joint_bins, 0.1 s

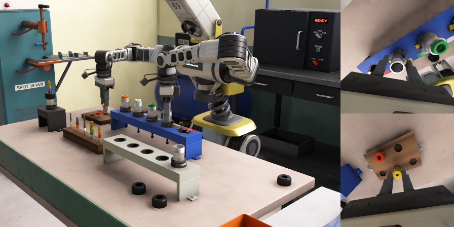R joints 121 97 -118 127 -91 94 -141, 296 -387 75, 0 0 -100, -13 -99 0, 24. L joints 117 33 -106 127 -72 76 -134, 311 87 123, 0 0 -100, -67 -74 0, 48. Torso joints 346. Base. Camera 1236 1234 561, -61 -74 -28, -77 63 0

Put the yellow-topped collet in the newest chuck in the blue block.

133 123 138 129 140 139 135 0 128 128 128 128 128 128 128 112 128 128 128 128
